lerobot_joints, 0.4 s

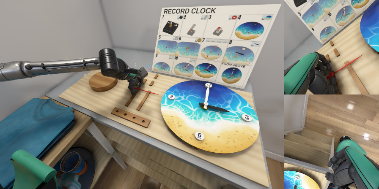R joints 127 124 -94 132 -66 91 -51, 338 -346 117, 40 82 -40, -17 -37 -92, 14, tips 15 32 125, 21 62 126, 4 62 126, -12 61 122, -28 64 109. L joints 121 71 -113 123 59 -57 58, 530 231 12, 0 0 -100, -100 8 0, 9, tips 18 -29 107, 18 -64 108, 7 -43 74, -10 -40 66, -21 -39 60. Torso joints 150. Base. Head 23 32. Camera 191 35 369, 62 33 -71, 38 -92 -10
{"right_j1.pos": 127.3, "right_j2.pos": 124.2, "right_j3.pos": -94.0, "right_j4.pos": 132.4, "right_j5.pos": -65.8, "right_j6.pos": 91.3, "right_j7.pos": -51.2, "right_grip.pos": 15, "right_thumb_x.pos": 14.7, "right_thumb_y.pos": 32.1, "right_thumb_z.pos": 124.7, "right_index_x.pos": 21.0, "right_index_y.pos": 61.6, "right_index_z.pos": 125.6, "right_middle_x.pos": 3.7, "right_middle_y.pos": 61.6, "right_middle_z.pos": 125.7, "right_ring_x.pos": -12.3, "right_ring_y.pos": 61.5, "right_ring_z.pos": 121.7, "right_little_x.pos": -27.8, "right_little_y.pos": 63.8, "right_little_z.pos": 108.7, "left_j1.pos": 121.2, "left_j2.pos": 71.0, "left_j3.pos": -113.5, "left_j4.pos": 123.3, "left_j5.pos": 59.0, "left_j6.pos": -57.4, "left_j7.pos": 58.4, "left_grip.pos": 10, "left_thumb_x.pos": 17.7, "left_thumb_y.pos": -29.5, "left_thumb_z.pos": 106.7, "left_index_x.pos": 17.5, "left_index_y.pos": -64.5, "left_index_z.pos": 107.8, "left_middle_x.pos": 6.5, "left_middle_y.pos": -43.4, "left_middle_z.pos": 73.8, "left_ring_x.pos": -9.7, "left_ring_y.pos": -40.5, "left_ring_z.pos": 66.1, "left_little_x.pos": -21.2, "left_little_y.pos": -39.3, "left_little_z.pos": 59.6, "t1.pos": 149.9, "forward.pos": 0.0, "left.pos": 0.0, "turn_left.pos": 0.0, "pan.pos": 22.8, "tilt.pos": 32.0}

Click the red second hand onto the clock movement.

{"right_j1.pos": 127.3, "right_j2.pos": 124.2, "right_j3.pos": -93.9, "right_j4.pos": 132.4, "right_j5.pos": -65.8, "right_j6.pos": 91.3, "right_j7.pos": -51.2, "right_grip.pos": 15, "right_thumb_x.pos": 14.7, "right_thumb_y.pos": 32.3, "right_thumb_z.pos": 124.7, "right_index_x.pos": 21.1, "right_index_y.pos": 62.3, "right_index_z.pos": 125.5, "right_middle_x.pos": 3.7, "right_middle_y.pos": 61.6, "right_middle_z.pos": 125.7, "right_ring_x.pos": -12.3, "right_ring_y.pos": 61.4, "right_ring_z.pos": 121.7, "right_little_x.pos": -27.7, "right_little_y.pos": 64.2, "right_little_z.pos": 108.8, "left_j1.pos": 121.2, "left_j2.pos": 71.0, "left_j3.pos": -113.5, "left_j4.pos": 123.4, "left_j5.pos": 58.9, "left_j6.pos": -57.4, "left_j7.pos": 58.4, "left_grip.pos": 2, "left_thumb_x.pos": 17.7, "left_thumb_y.pos": -34.4, "left_thumb_z.pos": 106.7, "left_index_x.pos": 18.5, "left_index_y.pos": -59.1, "left_index_z.pos": 107.6, "left_middle_x.pos": 6.5, "left_middle_y.pos": -43.4, "left_middle_z.pos": 74.0, "left_ring_x.pos": -9.8, "left_ring_y.pos": -40.4, "left_ring_z.pos": 66.4, "left_little_x.pos": -21.0, "left_little_y.pos": -39.3, "left_little_z.pos": 59.2, "t1.pos": 149.9, "forward.pos": 0.1, "left.pos": 0.0, "turn_left.pos": 0.0, "pan.pos": 22.8, "tilt.pos": 32.0}
